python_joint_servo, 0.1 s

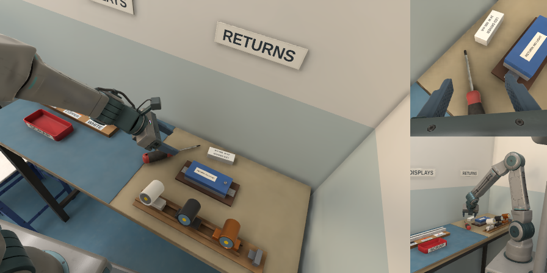R joints 26 9 21 132 -81 37 -61, 491 -171 907, 38 -59 -71, -84 -54 -1, 72. Torso joints 392. Camera 65 -336 1433, 67 10 -73, 27 -96 12
arm.servo_j([0.454, 0.165, 0.365, 2.299, -1.416, 0.643, -1.058])
arm.gripper.move(0.072)
torso.move(0.392)

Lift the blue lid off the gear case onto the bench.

arm.servo_j([0.502, 0.189, 0.321, 2.199, -1.242, 0.719, -1.163])
